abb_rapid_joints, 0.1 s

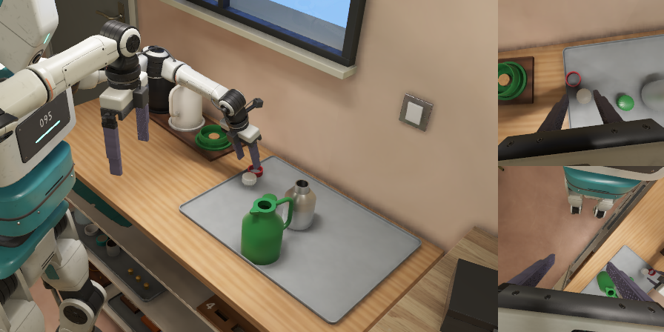R joints 136 17 -99 90 -47 95 -108, 371 -34 434, 0 0 -100, 0 100 0, 128. L joints 68 63 -76 87 -119 82 87, 519 488 102, 16 30 -94, 88 -48 0, 61. Torso joints 393. Base. Camera 836 -930 1107, -18 80 -58, 97 25 5
T_ROB_R: MoveAbsJ [135.7,16.8,-99.1,90.1,-46.6,95.2,-108.2], vmax, fine, tool0;
T_ROB_R: g_MoveTo 128.0;
T_ROB_L: MoveAbsJ [67.9,63.4,-76.1,87.1,-119.2,82.2,87.0], vmax, fine, tool0;
T_ROB_L: g_MoveTo 61.4;
Set_torso [392.8];
Set_base [0.0,0.0,0.0];

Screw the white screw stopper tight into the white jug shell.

T_ROB_R: MoveAbsJ [135.7,16.7,-99.1,90.1,-46.5,95.2,-108.2], vmax, fine, tool0;
T_ROB_L: MoveAbsJ [66.7,61.7,-76.5,85.3,-120.1,80.7,87.5], vmax, fine, tool0;
